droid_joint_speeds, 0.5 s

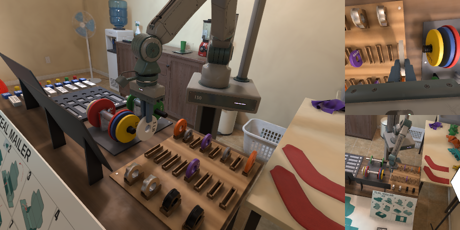R joints 2 37 -30 104 25 46 -18, 520 -207 158, -1 1 -100, -45 -89 0, 10. Torso joints 559. Base. Camera 1057 -20 471, -87 -16 -47, -22 97 7

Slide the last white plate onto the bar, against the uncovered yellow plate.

[0.20, 0.16, 0.05, 0.00, 0.12, -0.15, -0.25, 1.00, 0.002, 0.000, 0.000, 0.000]
